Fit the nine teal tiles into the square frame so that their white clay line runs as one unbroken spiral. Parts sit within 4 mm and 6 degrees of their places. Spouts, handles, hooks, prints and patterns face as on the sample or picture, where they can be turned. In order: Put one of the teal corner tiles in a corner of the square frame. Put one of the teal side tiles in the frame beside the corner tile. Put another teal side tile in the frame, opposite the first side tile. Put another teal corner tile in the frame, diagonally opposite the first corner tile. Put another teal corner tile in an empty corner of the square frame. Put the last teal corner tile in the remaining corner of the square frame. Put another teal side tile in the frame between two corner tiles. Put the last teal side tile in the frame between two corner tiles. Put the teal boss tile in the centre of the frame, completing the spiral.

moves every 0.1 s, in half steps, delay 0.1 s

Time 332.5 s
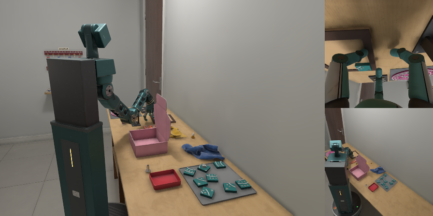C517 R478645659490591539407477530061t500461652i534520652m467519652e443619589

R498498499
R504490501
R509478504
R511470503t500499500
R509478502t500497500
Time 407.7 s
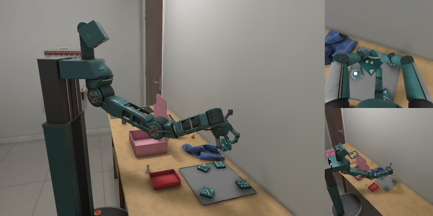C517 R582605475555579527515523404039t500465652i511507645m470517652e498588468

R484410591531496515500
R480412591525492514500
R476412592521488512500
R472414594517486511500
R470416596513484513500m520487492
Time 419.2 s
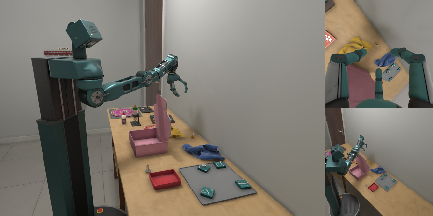C517 R535580603543589483550461423066t500459652i536521652m464521653e474547560

B479502421
B480502425
B482501433
B484501440
B486501448
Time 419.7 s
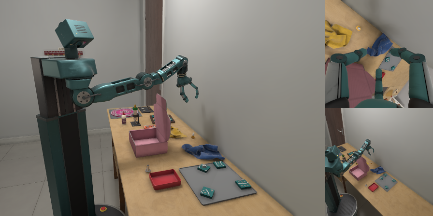C517 R547579567537589473528461412066t500459652i536521652m464521653e477547540

B489501458
R498500501 B493501470
R499500503 B496500484
R501502504
hold
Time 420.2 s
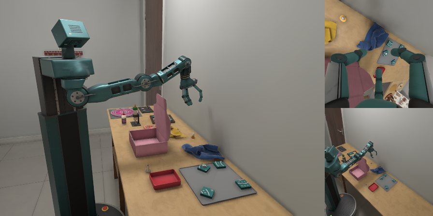C517 R549580550533589469517462409066t500459652i536521652m464521653e476547531

hold
hold
hold
R504502466505508504500
R510504428508518509500
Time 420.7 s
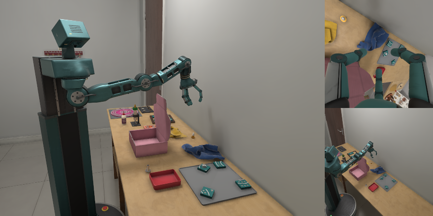C517 R549580551533589469517462409066t500459652i536521652m464521653e476547531

R516508394512526511500
R514508377515530512500
R513514369516528509500
R512516370514526507500
R510522371512522507500
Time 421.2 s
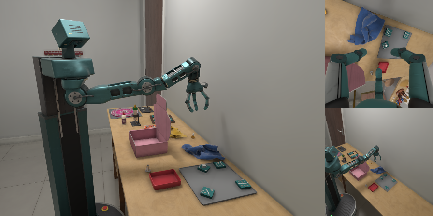C517 R552583521518595474498474403066t500459652i536521652m464521653e481549514

R510522371509516503500
R508528372506510498500
R507532373505506497500
R505538374503500493500
R506542376501496490500
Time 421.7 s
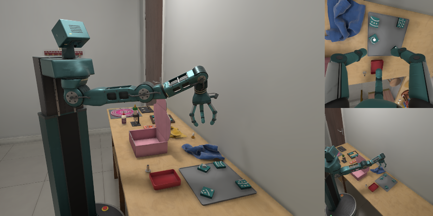C517 R554590487514597479487481403066t500459652i536521652m464521653e482552492

R504552380498494487500
R503556382496492483500
R501566389491488479500
R499576395489488476500
R499590405488488474500
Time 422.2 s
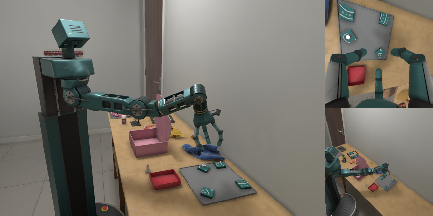C517 R555605456530593478492479403066t500459652i536521652m464521653e478566474

R499596416487488473500
R497602435487490473500
R497600452488490474500
R494586470490492478500
R496564483491494482500
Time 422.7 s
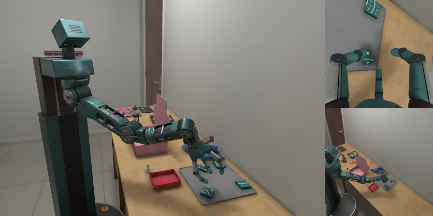C517 R555630438553580473495470405066t500459652i536521652m464521653e467593465

R497540492493498490500
R499520498
R500508500
hold
hold
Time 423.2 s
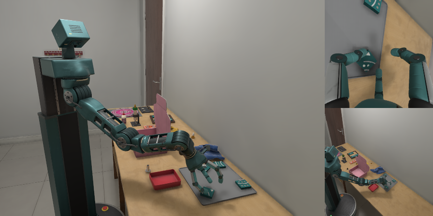C517 R555638436559575471495467406066t500459652i536521652m464521653e463602466

hold
R498512501
R498526501
R498532501
R500528500
R500520500
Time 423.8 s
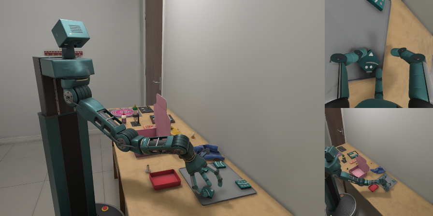C517 R555643436558576471495467406066t500459652i536521652m464521653e462603466

R500512500
hold
hold
Rt500503500i498499500m503498500
Rt500508500i493496500m508496500
Rt500502500i499499500m502499500
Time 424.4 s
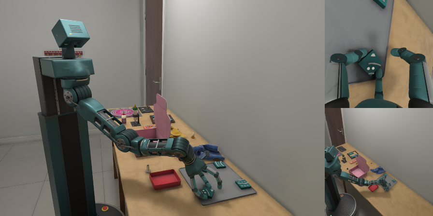C517 R555645436558576471495467406066t500459652i536521652m464521653e462604466

Rt500505499i493496499m507496498
Rt500510497i487492496m514492495
Rt500517494i479488492m521488491
R500498500m519489492
R500488500t500518494i489493495m521488492
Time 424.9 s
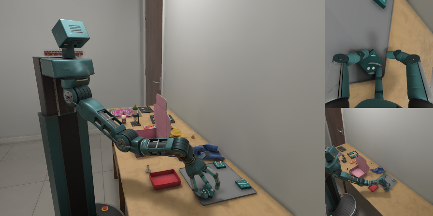C517 R555645436558576471495467406047t500464652i522512649m470517652e462604466

R500476500t500518495i496498499
R500462500
R500458500
R500472500
hold
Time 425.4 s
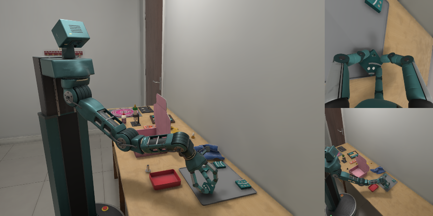C517 R555638436559575470495467406039t500465652i511507645m470517652e462602466

hold
R503466501505502504500
R504428502509504511500
R504396507512508514500
R503386515513510516500
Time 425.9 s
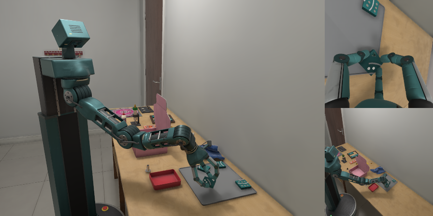C517 R555630436556578472495470405039t500465652i511507645m470518652e465596465

R503376522513510516500
R503376529514512514500
R501378538513512513500
R501380545512512511500
R501384555514512510500
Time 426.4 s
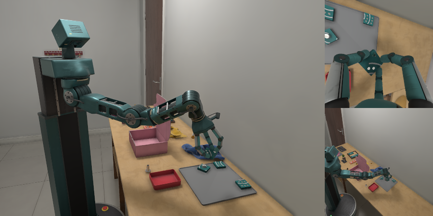C517 R555599443542588478488481403039t500465652i511507645m470518652e474570464

R500388565514512507500
R498396573513510506500
R498404580512508504500
R498410588512506504500
R497418593511502502500
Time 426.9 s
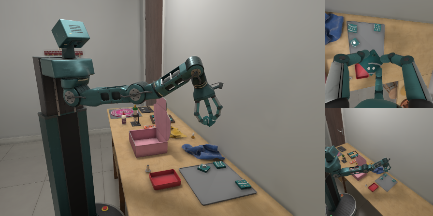C517 R555571461534593485479491403039t500465652i511507645m470518652e477546472

R496426602510498501500
R494434607509494499500
R495442611511490498500
R494448614508488497500
R494456617507482496500
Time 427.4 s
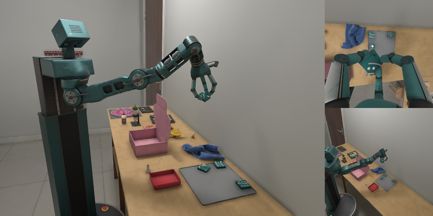C517 R554552488534594494482500402039t500465652i511507645m470518652e477534485

R492462621506478494500
R490470622503474493500
R491476619502470492500
R491482612501470490500
R489490603501470490500
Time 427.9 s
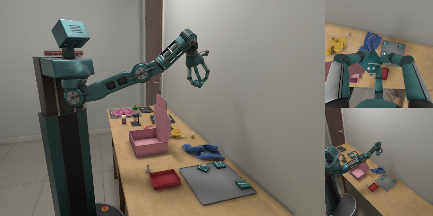C517 R552542520539592505503504400039t500465652i511507645m470518652e477529500

R491494583499476491500
R492496560500482493500
R495498532499488496500
hold
hold
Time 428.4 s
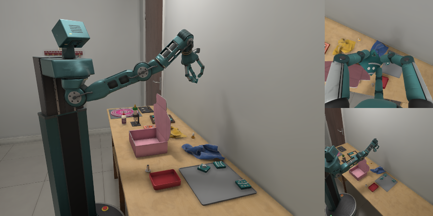C517 R550540540544589512523502403039t500465652i511507645m470518652e477529510

hold
R500500500
hold
B498500499
B494500495
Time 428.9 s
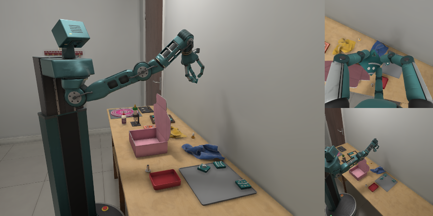C517 R550540540544589513523502403039t500465652i511507645m470518652e476529510

B487500488
B479500481
B471501475
R494496502500502500500 B465501468
B459501463
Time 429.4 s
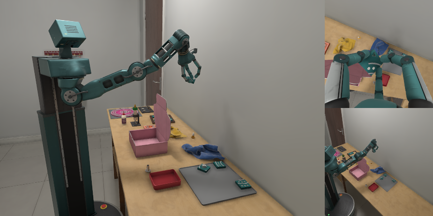C517 R544541537544589510517502402039t500465652i511507645m470518652e470529511

R499500498 B453502460
B447502454
B442503450
B437503447
B434503444
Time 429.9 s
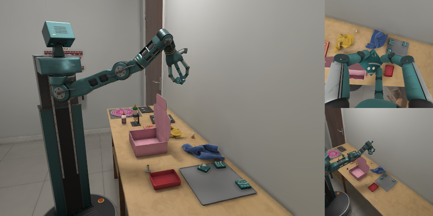C517 R527541529545589502500503400039t500465652i511507645m470518652e451529515

B431504442
B429504438
B427504438
B426504438
B426505437
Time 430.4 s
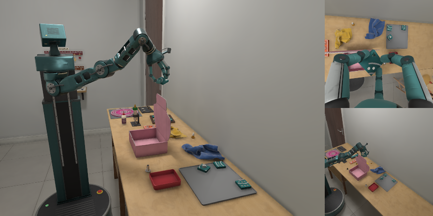C517 R501540524545589492478503402039t500465652i511507645m470518652e425529527

B426505437
R501500498 B427505439
B430504442
B433504444
B436504446
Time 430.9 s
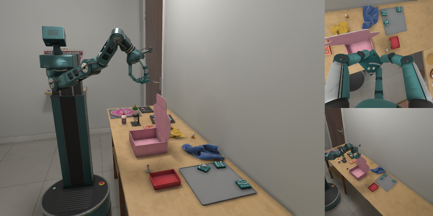C517 R475540526542589482456503410039t500465652i511507645m470518652e401529546

B440503449
B445503455
R502502498 B450503458
B455502462
B461502469
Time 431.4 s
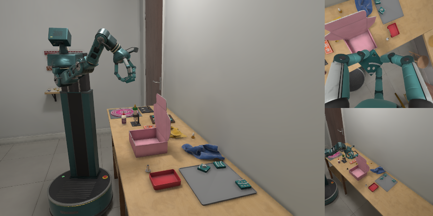C517 R455540530538589475441502420039t500465652i511507645m470518652e385529564

R502500500 B468501475
B475501480
B483501486
R500502496 B490501490
R500502496 B497501497
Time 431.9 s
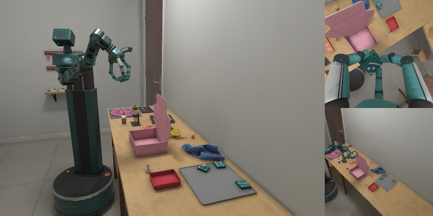C517 R447540535536589472435502424039t500465652i511507645m470518652e380529575

B500501504
B501501512
B501501521
R502498504500498500500 B502501531
B503501540
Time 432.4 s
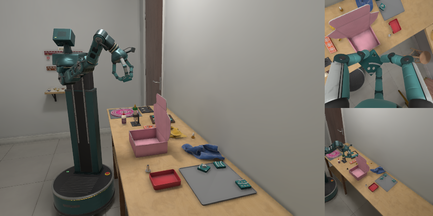C517 R453540540537589474438503421039t500465652i511507645m470518652e382529578

R502500502 B503501548
B503501555
B503501561
R502500502 B504501567
B504501573
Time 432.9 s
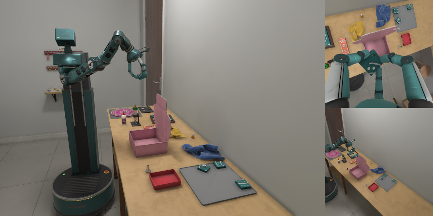C517 R473540566541589482456503410039t500465652i511507645m470518652e395529588

B505501577
R499498502t500518494m520488493 B505501580
R499498502 B504501582
B504501584
B504502584
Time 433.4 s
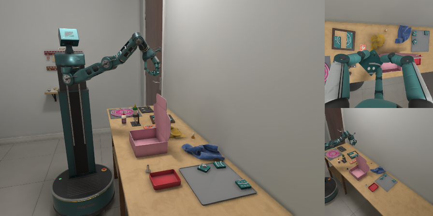C517 R493540610545589495483503401039t500466652i511507645m469518652e412529607

B504502583
B504502581
B504502579
B504502574
B504502570
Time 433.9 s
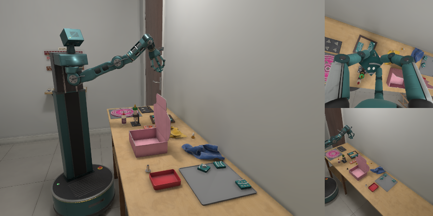C517 R499540659544589508514503401039t500466652i511507645m469518652e422529633

B503502565
B502502559
R499500498 B502502552
R499500498 B502502545
R501500497 B502502536
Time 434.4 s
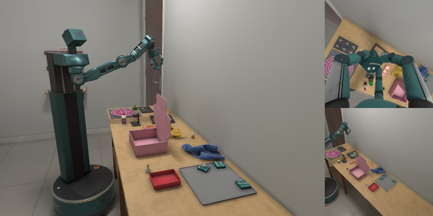C517 R494540694542589518535502406039t500466652i511507645m469518652e425529653

B501502528
B501502519
R498498496 B500502510
R498498496
hold
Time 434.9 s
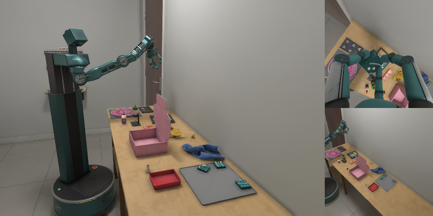C517 R490540705540589521542502409039t500466652i511507645m469518652e424529661

hold
hold
R525512481500502496500t500517494m522488492 B500500500
R549530461503502490500
R562558446501500491500
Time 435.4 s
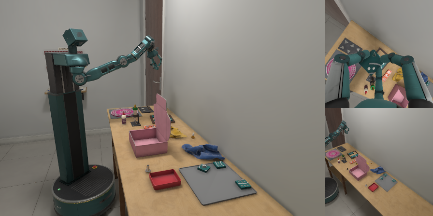C517 R493542703542588521541502409039t500466652i511507645m469518652e425529660

R565580447499498492500
R559600454498496494500m522489492
R548610465498494494500m522489492
R539616473496494495500m522489492
R533620476494494496500m522489492
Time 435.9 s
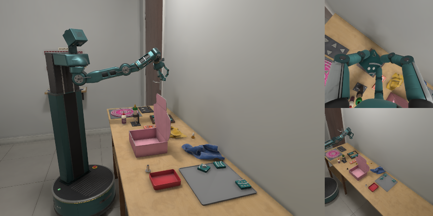C517 R508566691547586521544498410039t500466652i511507645m469518652e431544652

R527624480494492496500m522489492
R522626485496492495500m522489492
R518626486495492493500m522489492
R515626489492492490500m522489492
R510628494491492489500m522489492
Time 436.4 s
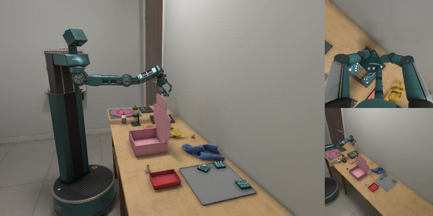C517 R515599687549585520550492414039t500466652i511507645m469518652e433564650

R507628495492490486500m522489492
R505618496491490484500m523489492
R503608497491492482500m523489492
R500588500491494484500m523489492
R498568501493496488500m523490492
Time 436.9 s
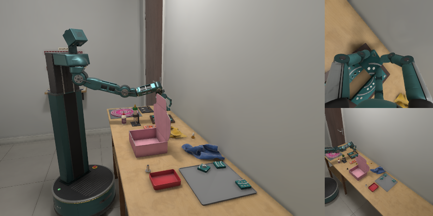C517 R517631685559579518555477419039t500466652i511507645m469518652e428586650

R500540500494498492500m523490492
R500520500m523490492
R500506500500500500500m523490492
Rm523490492
Rm523490492
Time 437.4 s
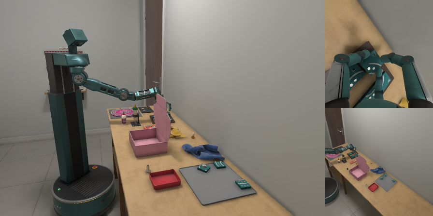C517 R517638685562576517555472421039t500466652i511507645m469518652e426593650

Rm523490492
Rm523490492
Rm523490492
Rm523490492
R497508499m523490492
R497516499501500502500m523490492
R498520501m523490492
R498514501m523490492
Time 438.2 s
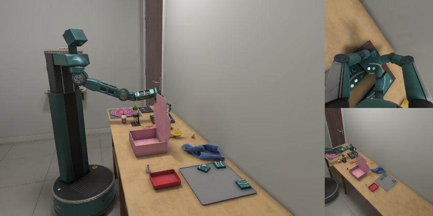C517 R517640685562577517555473421039t500466652i511507645m469518652e425593650

R494510500m523490492
R492504501m523490492
R494504502m523490492
R496510502m523490492
Rm523490492
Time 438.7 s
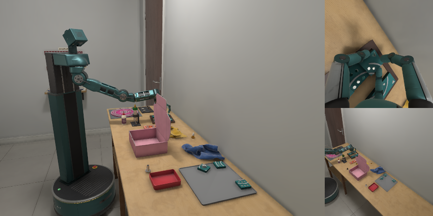C517 R515643686562577517555473421039t500466652i511507645m469518652e425595650

Rm523491492
Rm523491492
Rm523491492
Rm523491492
Rm523491492
Rt500509498m512495497
Rt500499500m501500500
Ri501501500m499500500
Rt500499500m499501500
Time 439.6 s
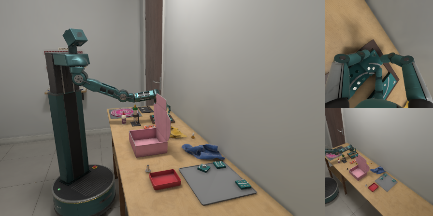C517 R515643686562577517555473421040t500465652i511507645m468518653e424596650

Rt500499500i503502501m499501500
Rt500498500m498501500
Rt500495500i512507504m497502500
R500500500i516510505
Rt500498500i516510505m499500500
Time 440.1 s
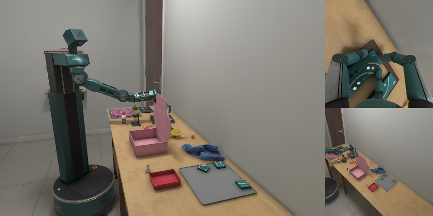C517 R515643686562577517555473421051t500460652i518510647m465520653e424596650

Rt500501500i512507504m501499500
R499500503
R498500505i504502501
R499496507
R500488504
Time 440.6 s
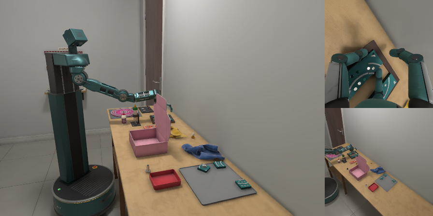C517 R515643686562577517555473421062t500460652i533519652m465520653e424596650

R500466500501500502500
R501436497502504506500
R503406492506510510500t500498500i502501500m499501500
R502382488512514514500
R499368481513516516500
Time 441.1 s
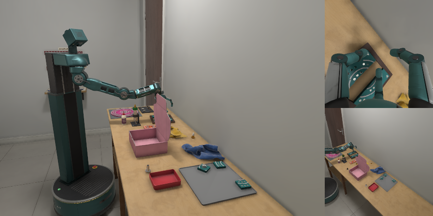C517 R515628686558579517552479418064t500460652i534520652m465520653e426591650

R498364475513518516500
R496366469515520515500
R493368462515522515500
R492372454514522514500
R489374446514522514500
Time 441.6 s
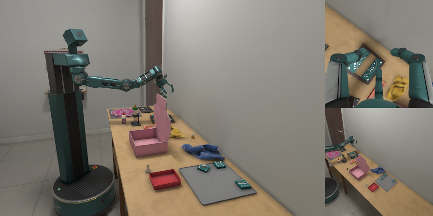C517 R514592678550585518538497408066t500458652i536520652m464521653e432573646

R487380436514522514500
R484384429516522513500
R482392419515522511500
R480400409515522511500
R476410400516524513500
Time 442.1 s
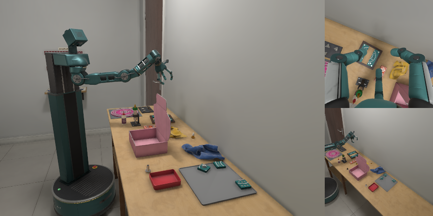C517 R510562660544588520518513403066t500458652i536521652m464521653e434553634

R473420392516524513500
R472432386515524511500
R470444380515524511500
R469458378515524511500
R468472381515524511500
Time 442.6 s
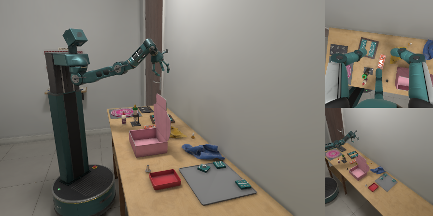C517 R502544630539589524495529404066t500458652i536521652m464521653e429538615

R473484397513520510500
R479494418511516506500
R486496450508512503500
R495500478
R501500497
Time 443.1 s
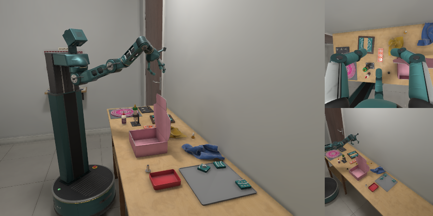C517 R496540608537588528478538410066t500458652i536521652m464521653e421532601

hold
hold
B500500498
B500500492
B500500482
